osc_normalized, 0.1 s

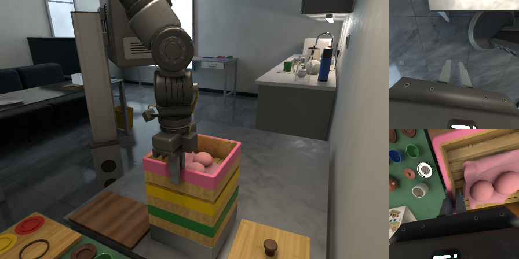R 14 -616 232, 1 1 -100, 77 64 2, 9. L 329 329 222, -1 0 -100, -90 -44 1, 16. Base. Camera -142 -1082 548, 36 85 -38, 92 -40 -1

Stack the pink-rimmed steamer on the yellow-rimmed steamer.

[-0.003, 0.001, -0.004, 0.000, 0.000, 0.000, 1.00, 0.000, 0.000, 0.000, 0.000, 0.000, 0.000, 0.70, 0.000, 0.000, 0.000]
